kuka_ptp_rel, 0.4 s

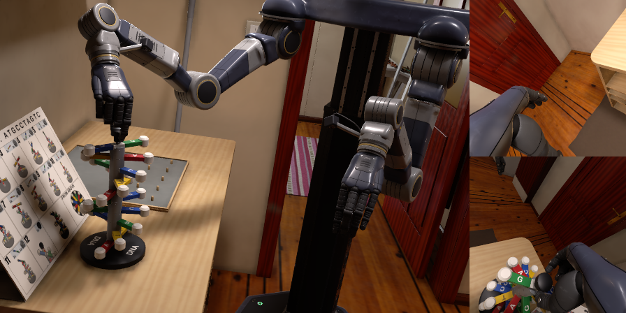R joints 25 68 9 50 30 -110 -71, 600 -363 1052, 0 0 -100, 58 81 0, 21, tips 15 22 124, 15 72 125, 7 43 74, -10 40 66, -21 39 59. L joints -9 18 -5 114 -7 -96 12, 472 125 951, 0 0 -100, -100 0 0, 96, tips 15 12 123, 21 -106 124, 4 -106 125, -13 -107 122, -28 -104 102. Torso joints 615. Base. Camera 1460 254 1417, -87 -35 -35, -41 90 12

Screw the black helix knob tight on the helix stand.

R: PTP_REL {A1 0.40, A2 1.84, A3 -0.55, A4 -3.81, A5 0.74, A6 -0.86, A7 -3.88}
R: GRIP(0.3)
R: SET_thumb({thumb_x 1.3, thumb_y 15.7, thumb_z -4.8})
R: SET_index({index_x 2.1, index_y -14.3, index_z -5.0})
R: SET_middle({middle_x 0.0, middle_y -0.1, middle_z -3.2})
R: SET_ring({ring_x 0.0, ring_y -0.2, ring_z -3.1})
R: SET_little({little_x 0.6, little_y 0.9, little_z -1.2})
